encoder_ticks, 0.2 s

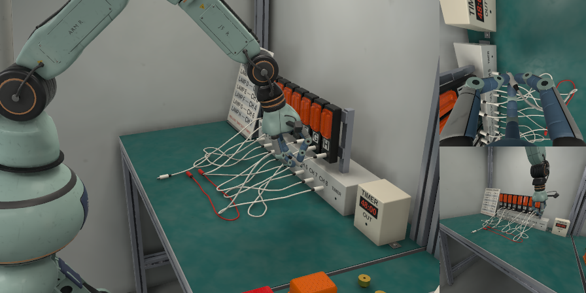R joints 16 34 96 2 23 -169, 574 -170 168, 32 -11 -94, -83 44 -34, 8, tips 0 -14 144, 11 5 146, -9 3 145. Torso joints 280. Base. Camera 23 -1136 681, 32 86 -40, 94 -35 -2
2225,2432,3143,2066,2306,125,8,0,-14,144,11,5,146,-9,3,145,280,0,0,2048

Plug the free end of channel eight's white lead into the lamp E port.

2170,2372,3281,2081,2111,114,0,0,-5,139,-9,-4,134,11,-4,133,280,0,0,2048
